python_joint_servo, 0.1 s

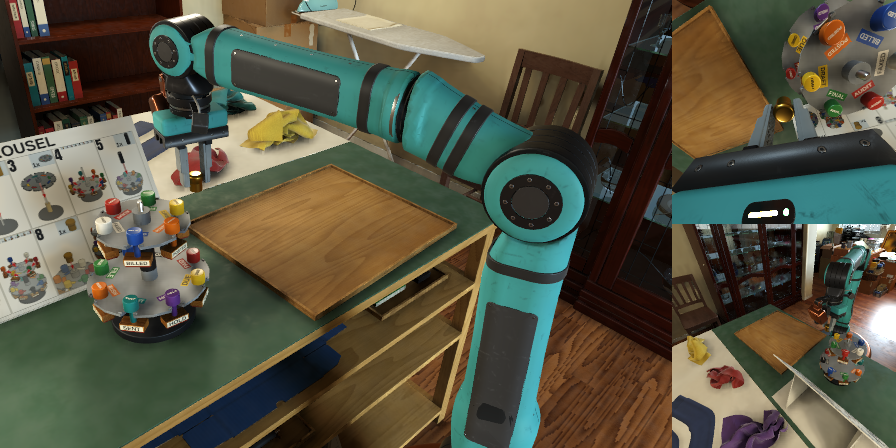R joints -22 -1 89 0 92 26, 603 214 1074, 1 -1 -100, 8 100 0, 27. Camera -179 600 1523, 62 -58 -53, -65 -76 7
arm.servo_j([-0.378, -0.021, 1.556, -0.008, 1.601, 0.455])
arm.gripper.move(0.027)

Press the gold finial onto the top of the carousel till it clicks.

arm.servo_j([-0.497, 0.031, 1.452, 0.000, 1.652, 0.573])
arm.gripper.move(0.000)
